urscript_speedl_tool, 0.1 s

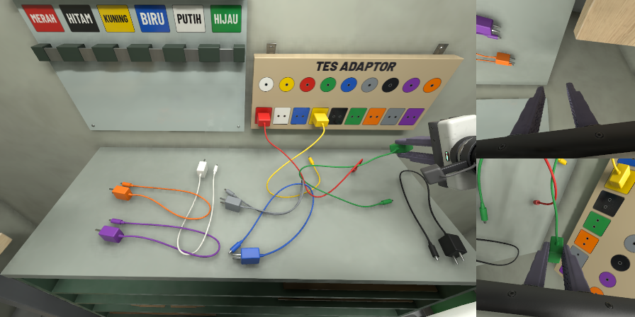R 420 333 396, 11 59 80, -24 -76 60, 23. L -470 283 213, -22 71 67, -95 0 -31, 40. Base. Head -16 43. Camera 497, 0 68 73, 100 0 0

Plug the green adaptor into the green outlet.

speedl(in_tool([0.003, 0.062, -0.005, -0.97, 0.66, -0.06]), a=5) # right
rq_move(255) # right
speedl(in_tool([0.000, 0.000, 0.000, 0.00, 0.00, 0.00]), a=5) # left
rq_move(174) # left
set_base([0.000, 0.000, 0.00])
set_head([0.00, 0.00])
